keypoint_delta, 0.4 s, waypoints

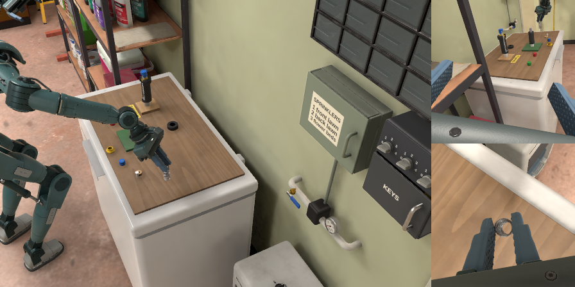R -160 1022 1047, 52 84 -14, -26 0 -97, 20. L -827 864 1878, 81 7 -59, -56 41 -72, 110. Base. Camera 1142, 0 66 75, 100 -1 0

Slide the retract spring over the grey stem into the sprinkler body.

R425431571486500554521500562 L500500500
